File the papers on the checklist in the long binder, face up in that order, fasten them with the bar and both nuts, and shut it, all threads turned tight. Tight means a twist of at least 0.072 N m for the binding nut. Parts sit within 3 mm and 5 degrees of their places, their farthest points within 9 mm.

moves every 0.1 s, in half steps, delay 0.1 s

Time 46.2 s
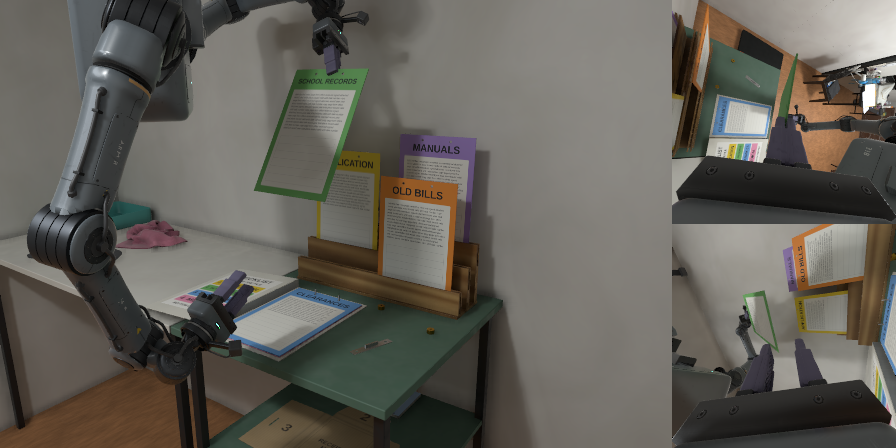C515 R456600515551451571529587539032e407556440 L503501585505576435451445433002e429449667

R512456487515500490500 L496596448477500516500
R508462489513500491500 L496594448479498515500e538548499
R505474493510500493500 L497590450480498514500
R504482496507500496500 L494584454480500514500
R503490496504500498500 L494568462485500510500
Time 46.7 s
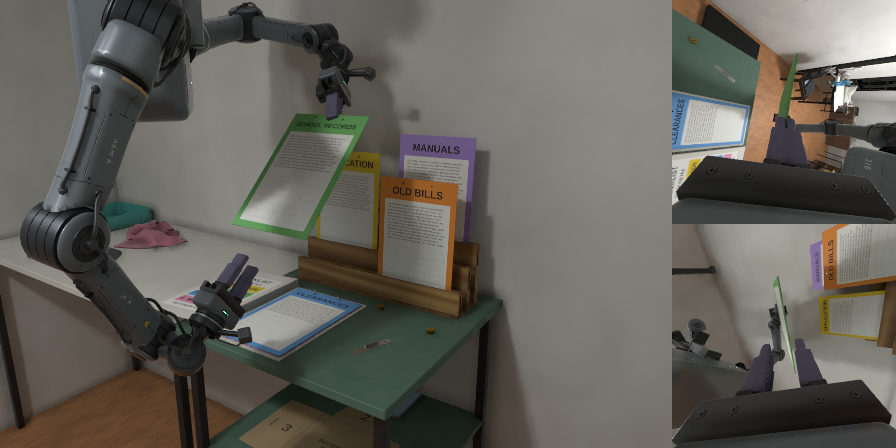C515 R458590512546439564536579550032e404555441 L502527571495561421461426445002e439463667

L495546473490500507500
L499522489
L501506497
L500502500498500501500
hold
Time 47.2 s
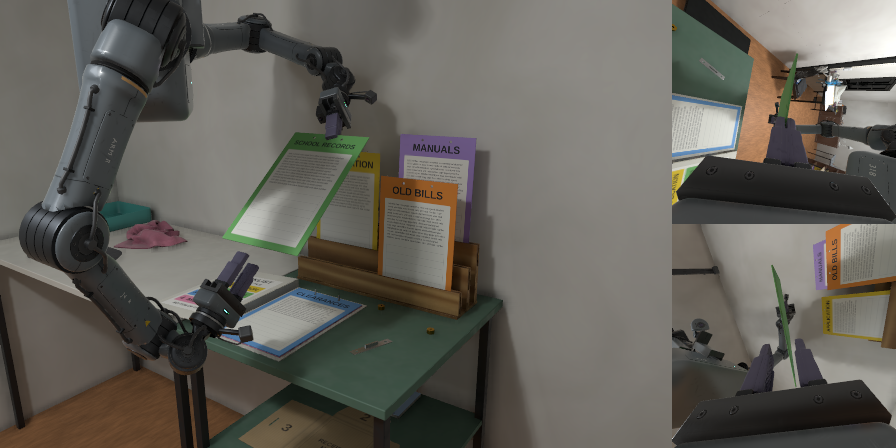C515 R458589512546438563536578550032e404555441 L501535566492556418464422450002e445470666

R501498502
R506490512
R514482522
R522474529502502499500 L500498500498500501500
R524470535
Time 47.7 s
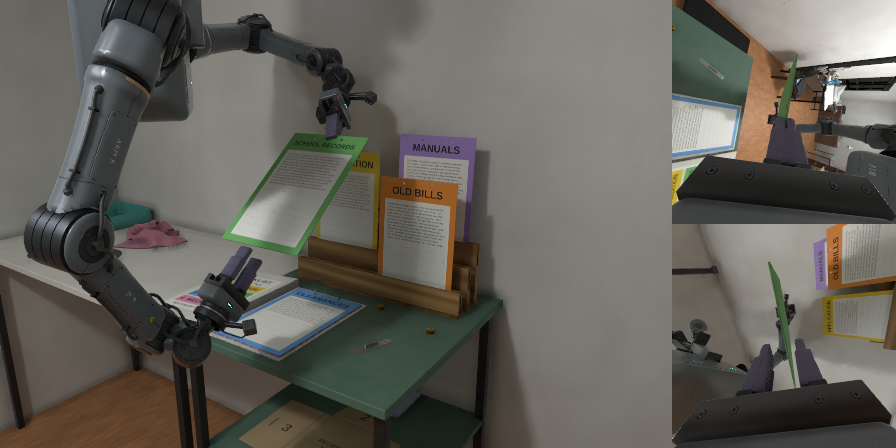C515 R460586515546438563537578550032e406555439 L501535566492556417464421450002e445470666

R519474533
R514480522
R508488512
hold
hold
